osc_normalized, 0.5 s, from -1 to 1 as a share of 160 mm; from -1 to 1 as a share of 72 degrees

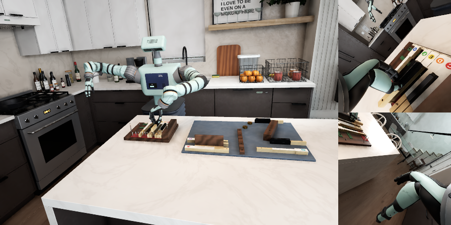R 408 -392 1121, 0 0 -100, 97 25 0, 81, tips 13 -10 103, 20 89 104, 5 90 105. L 579 152 997, 0 -2 -100, 2 100 -2, 6, tips 13 -30 104, 20 -49 105, 6 -48 105. Base. Camera 1669 585 1450, -90 -29 -33, -28 96 -8

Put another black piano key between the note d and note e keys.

[0.000, 0.000, 0.000, 0.000, 0.000, 0.000, -1.00, 0.000, 0.000, 0.000, 0.000, 0.000, 0.000, 0.000, 0.000, 0.000, 0.005, 0.010, -0.002, 0.000, 0.001, -0.007, 1.00, 0.000, 0.000, 0.000, 0.000, 0.000, 0.000, 0.000, 0.000, 0.000, 0.000, 0.000, 0.000]
